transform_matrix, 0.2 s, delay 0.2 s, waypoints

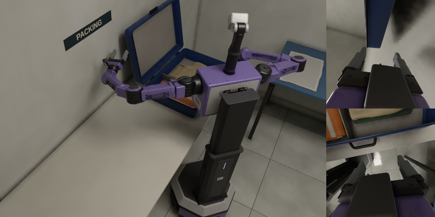R 395 -275 192, 19 18 -97, 67 -75 -1, 94. L 543 519 409, 75 -54 38, 64 73 -23, 80. Base. Camera -1096 804 1535, 67 -25 -70, -30 -95 5
right matrix: 0.721 0.667 0.188 0.395 0.643 -0.745 0.178 -0.275 0.259 -0.008 -0.966 0.192; gripper: 0.094
left matrix: 0.153 0.639 0.754 0.543 -0.417 0.733 -0.537 0.519 -0.896 -0.232 0.379 0.409; gripper: 0.080
base: 0.000 0.000 0.000

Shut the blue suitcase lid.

right matrix: 0.723 0.667 0.182 0.396 0.645 -0.745 0.168 -0.276 0.248 -0.004 -0.969 0.192
left matrix: 0.084 0.712 0.697 0.546 -0.488 0.639 -0.594 0.519 -0.869 -0.291 0.401 0.412
base: 0.000 0.000 -0.001
